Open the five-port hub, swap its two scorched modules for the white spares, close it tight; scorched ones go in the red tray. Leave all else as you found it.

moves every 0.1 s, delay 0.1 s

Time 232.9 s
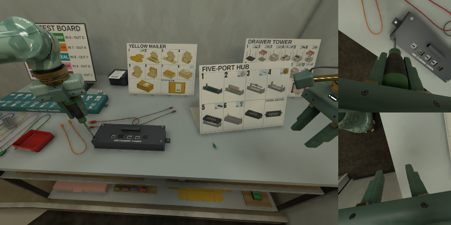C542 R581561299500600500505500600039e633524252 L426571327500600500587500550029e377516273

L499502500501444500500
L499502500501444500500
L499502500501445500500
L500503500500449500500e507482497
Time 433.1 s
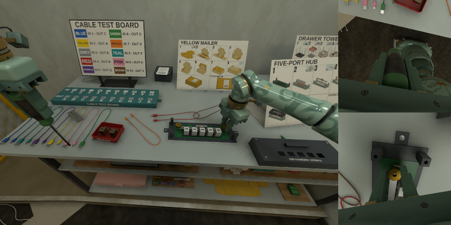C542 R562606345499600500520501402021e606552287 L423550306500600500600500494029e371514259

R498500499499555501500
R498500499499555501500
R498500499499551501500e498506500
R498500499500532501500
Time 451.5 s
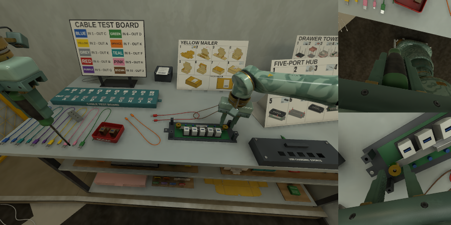C542 R561602345498600500403498524031e605531289 L423550306500600500600500494029e371514259

R500511499
R500508499
R500504499500501500469
hold
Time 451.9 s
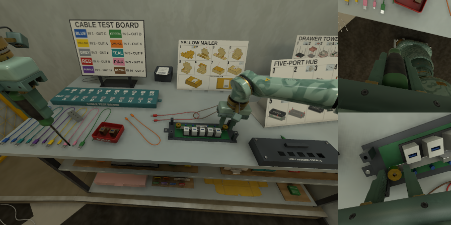C542 R561606345498600500401498514029e605533289 L423550306500600500600500494029e371514259

hold
hold
R500500500500513500500
R500500500499535500500
R500500500499550500500
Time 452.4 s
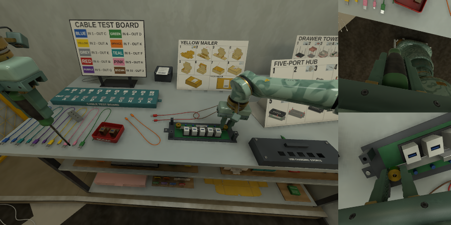C542 R561606345498600500403498522021e605533289 L423550306500600500600500494029e371514259

R500500500499554500500
R500500500500555500500
R500500500500555500500
R500500500500555500500
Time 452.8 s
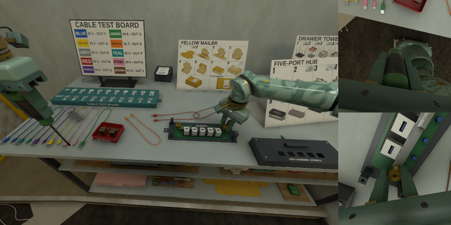C542 R561606345498600500449499586021e605536289 L423550306500600500600500494029e371514259

R501500499499555500500
R501500499499555500500e502511498
R501500499499555500500
R500500499499555500500
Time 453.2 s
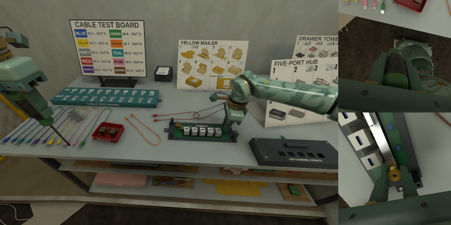C542 R562606345499600500530500595021e606539288 L423550306500600500600500494029e371514259

R500500499499555501500
R500500499499555501500
R500500499499555500500
R500500499499555500500
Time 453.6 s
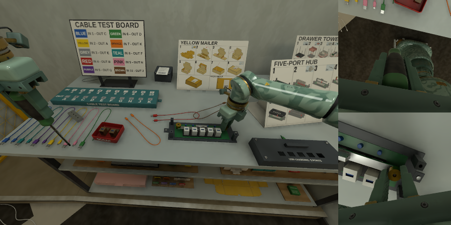C542 R562607345499600501591501541021e607543288 L423550306500600500600500494029e371514259

R500500499499554501500
R500500499499555501500
R500500499499555501500
R500500499499554500500
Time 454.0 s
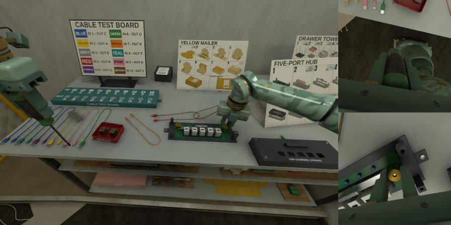C542 R562607345499600500591501458021e607547288 L423550306500600500600500494029e371514259

R500500499499555500500
R500500499499555501500
R499500499499555501500
R499500499499555500500
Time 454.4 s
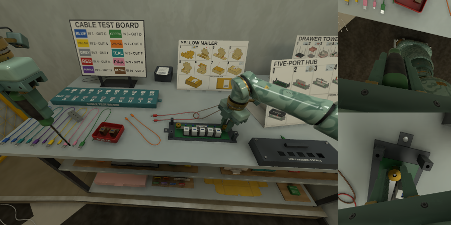C542 R562607345498600500530501405021e606551287 L423550306500600500600500494029e371514259

R499500499499555500500
R500500499499555500500
R500500499499555501500
R500500500499542501500
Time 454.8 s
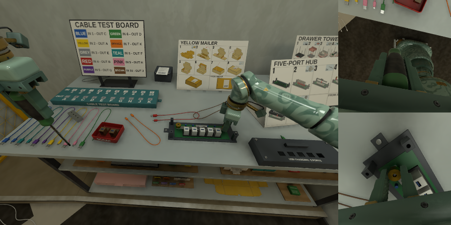C542 R562607345499600501448500415021e606555286 L423550306500600500600500494029e371514259

R499500500499520501500
hold
hold
R500500500500500500510
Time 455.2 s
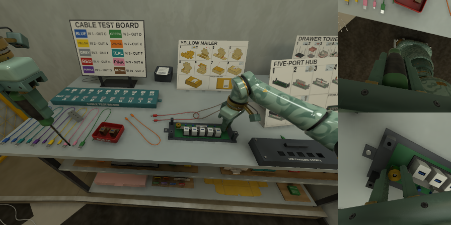C542 R562607345499600500420499441021e605557286 L423550306500600500600500494029e371514259

R500500500500500500506
hold
hold
R500498499
